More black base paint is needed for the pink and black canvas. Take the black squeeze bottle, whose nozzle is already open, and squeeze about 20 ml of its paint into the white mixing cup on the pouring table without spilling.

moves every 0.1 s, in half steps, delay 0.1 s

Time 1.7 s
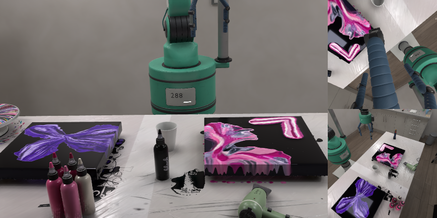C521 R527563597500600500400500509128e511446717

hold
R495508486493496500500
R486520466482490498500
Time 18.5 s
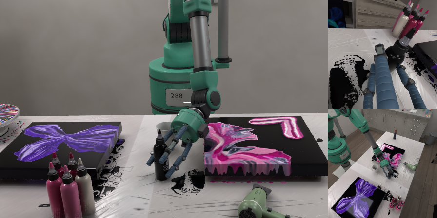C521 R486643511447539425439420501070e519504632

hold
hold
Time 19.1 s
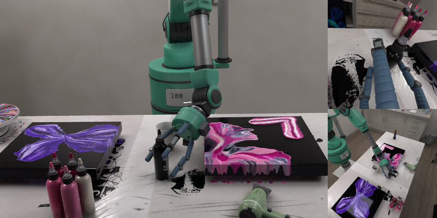C521 R488641514447539425439420501088e520502635

R541426557
R539418553
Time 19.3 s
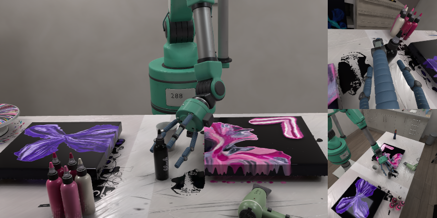C521 R492635520448539424439421501088e522496641

R533416548
R528414541
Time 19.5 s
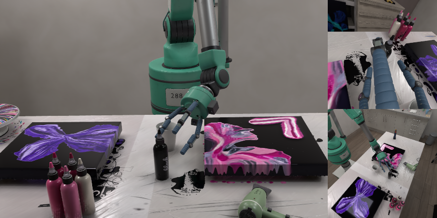C521 R497626526448539424439421501100e524489648

R523422533
R516436523
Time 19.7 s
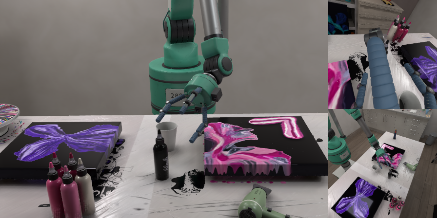C521 R500617531448539424439421501128e524482655

R509456513
R505480507
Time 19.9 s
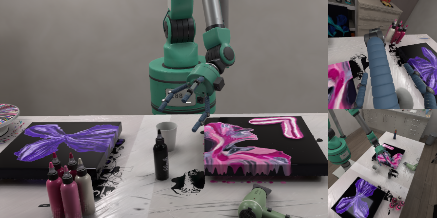C521 R502610533448539424439420501128e525477661

hold
hold
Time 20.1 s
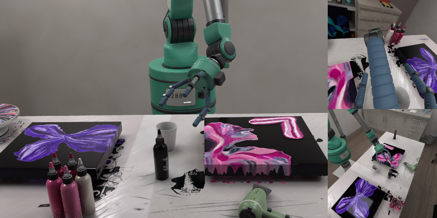C521 R502608534448539425439421501128e525475663

hold
hold
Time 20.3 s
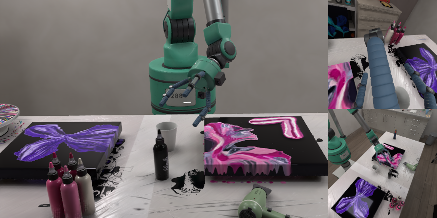C521 R502608534447539425439421501128e525475663

R500498500
hold
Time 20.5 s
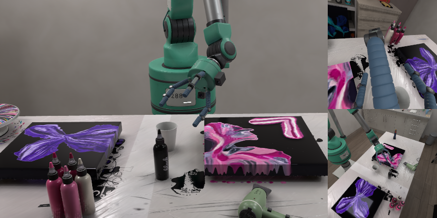C521 R502608534447539425439420501128e525475663

hold
hold
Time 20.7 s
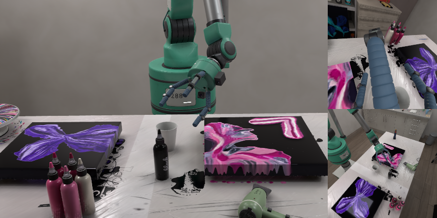C521 R502608534447539425439420501128e525475663

hold
hold
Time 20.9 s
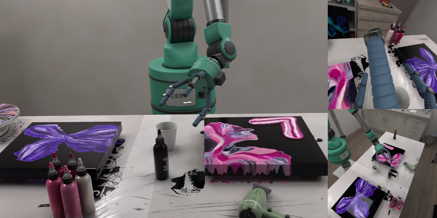C521 R502608534447539425439420501128e525475663

hold
hold
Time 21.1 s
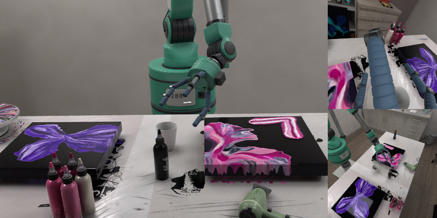C521 R502608534447539425439420501128e525475663

hold
hold
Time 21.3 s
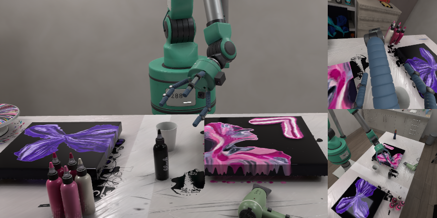C521 R502608534447539425439420501128e525475663

hold
hold
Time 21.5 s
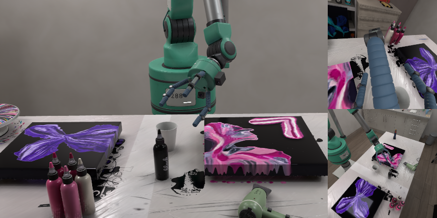C521 R502608534447539425439420501128e525475663

hold
hold
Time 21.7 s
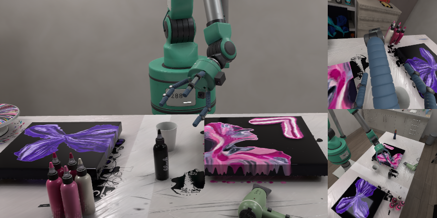C521 R502608534447539425439420501128e525475663

done
